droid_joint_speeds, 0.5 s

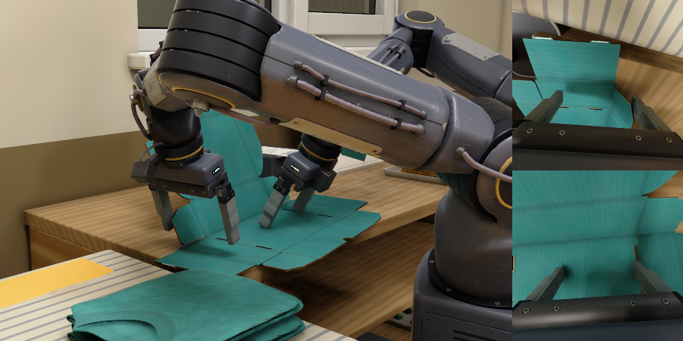R joints 12 63 58 115 -105 72 97, 463 -12 18, 48 2 -88, 5 -100 0, 110. L joints 49 54 67 98 -55 67 126, 480 197 37, 1 -33 -95, 100 2 0, 110. Torso joints 442. Base. Camera -134 952 326, 55 -81 -20, -83 -56 1

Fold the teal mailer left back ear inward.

[0.00, 0.00, 0.00, 0.00, 0.00, 0.00, 0.00, 0.00, 0.02, -0.11, 0.08, 0.39, -0.35, 0.07, -0.72, 0.00, -0.001, 0.000, 0.000, 0.000]
